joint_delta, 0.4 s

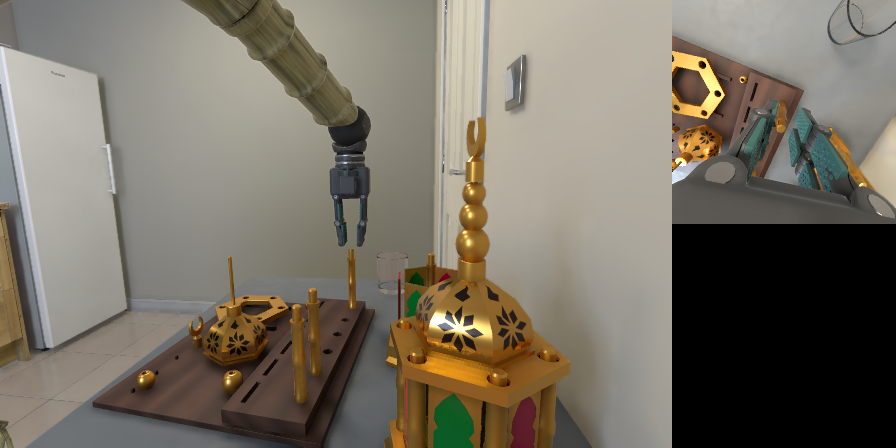R joints 120 6 43 73 -44 -65 -20, 873 39 186, 0 0 -100, 90 -44 0, 26. Torso joints 581. Base. Camera 637 -674 334, 27 95 -16, 96 -28 -3

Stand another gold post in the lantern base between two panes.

R497499498500499504500500 B500500500
